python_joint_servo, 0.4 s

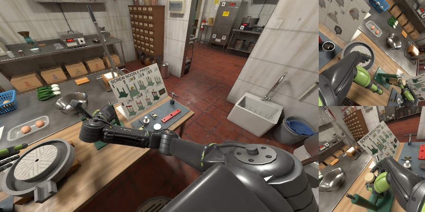R joints 45 -1 -54 94 -23 -96 131, 594 17 194, 75 36 -56, 42 -91 -2, 20, tips 15 21 124, 15 68 125, 7 44 63, -10 42 56, -22 41 51. L joints 21 55 0 129 59 -84 118, 470 259 269, 44 -77 -46, -57 -64 51, 96, tips 15 12 123, 21 -106 124, 4 -106 125, -13 -107 122, -28 -104 102. Torso joints 440. Base. Camera 93 -41 606, 62 -39 -68, -53 -85 0
right.servo_j([0.777, -0.009, -0.937, 1.633, -0.399, -1.674, 2.284])
right.gripper.move(0.020)
right.move_thumb(0.015, 0.021, 0.124)
right.move_index(0.015, 0.068, 0.125)
right.move_middle(0.007, 0.044, 0.063)
right.move_ring(-0.010, 0.042, 0.056)
right.move_little(-0.022, 0.041, 0.051)
left.servo_j([0.361, 0.956, 0.008, 2.259, 1.036, -1.459, 2.061])
left.gripper.move(0.096)
left.move_thumb(0.015, 0.012, 0.123)
left.move_index(0.021, -0.106, 0.124)
left.move_middle(0.004, -0.106, 0.125)
left.move_ring(-0.013, -0.107, 0.122)
left.move_little(-0.028, -0.104, 0.102)
torso.move(0.440)
base.move(0.000, 0.000, 0.000)

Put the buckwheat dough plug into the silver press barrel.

right.servo_j([0.763, -0.007, -0.942, 1.622, -0.409, -1.656, 2.297])
right.gripper.move(0.005)
right.move_thumb(0.016, 0.035, 0.121)
right.move_index(0.017, 0.054, 0.121)
right.move_middle(0.007, 0.045, 0.063)
right.move_little(-0.021, 0.041, 0.051)
